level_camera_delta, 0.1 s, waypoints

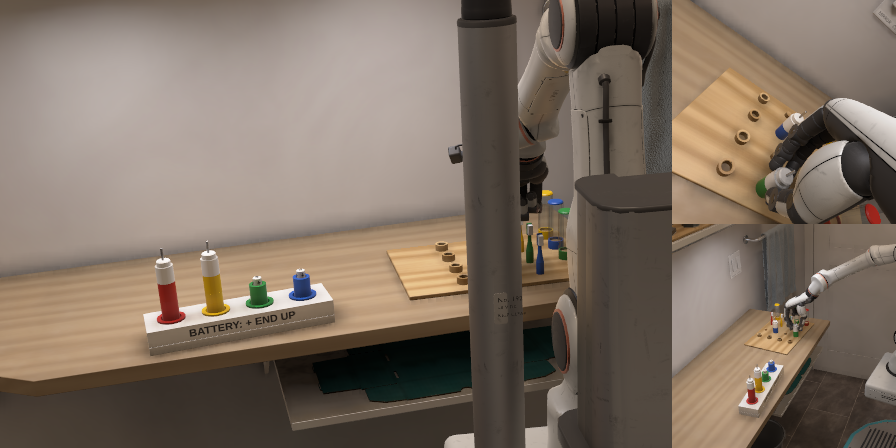R 239 574 1539, 0 100 0, -4 0 100, 20, tips 21 46 177, 34 86 178, 9 87 178, -14 57 87, -30 57 78. Camera 639, -3 31 95, 100 8 0

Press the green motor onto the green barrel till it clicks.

R490467498500498500485t501510497i499495499m500496499r499501495l500501496
